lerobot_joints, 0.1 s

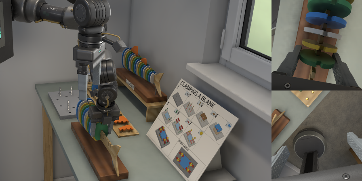R joints 129 21 -128 85 -72 38 147, 580 -252 442, 0 0 -100, 0 -100 0, 110. L joints 91 -5 -130 71 -67 19 109, 521 110 115, -15 23 -96, 83 56 0, 56. Torso joints 834. Base. Camera 870 -1209 835, -16 92 -37, 98 19 7
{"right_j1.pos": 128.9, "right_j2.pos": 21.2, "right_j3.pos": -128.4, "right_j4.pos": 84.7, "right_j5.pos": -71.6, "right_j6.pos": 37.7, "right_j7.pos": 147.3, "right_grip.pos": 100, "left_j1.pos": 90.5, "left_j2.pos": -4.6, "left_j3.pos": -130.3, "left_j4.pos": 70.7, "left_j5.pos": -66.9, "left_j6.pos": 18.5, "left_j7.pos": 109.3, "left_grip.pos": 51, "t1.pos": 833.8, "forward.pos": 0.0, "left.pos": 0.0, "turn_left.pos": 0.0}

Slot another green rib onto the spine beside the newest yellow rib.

{"right_j1.pos": 128.8, "right_j2.pos": 21.3, "right_j3.pos": -128.4, "right_j4.pos": 84.8, "right_j5.pos": -71.5, "right_j6.pos": 37.6, "right_j7.pos": 147.4, "right_grip.pos": 100, "left_j1.pos": 88.8, "left_j2.pos": -4.4, "left_j3.pos": -129.4, "left_j4.pos": 69.6, "left_j5.pos": -67.3, "left_j6.pos": 16.7, "left_j7.pos": 108.7, "left_grip.pos": 46, "t1.pos": 834.8, "forward.pos": -0.2, "left.pos": 0.0, "turn_left.pos": 0.0}
